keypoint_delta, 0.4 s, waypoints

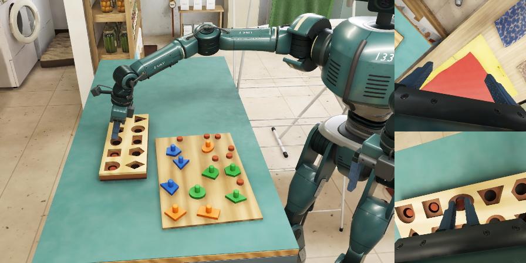R -273 692 1089, -26 97 -1, -8 -1 100, 19. L 360 516 571, 0 100 0, 69 0 -73, 110. Base. Camera 755, 0 53 85, 100 0 0

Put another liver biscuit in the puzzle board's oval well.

R500505500499501505500501496 L500500500 B500500500
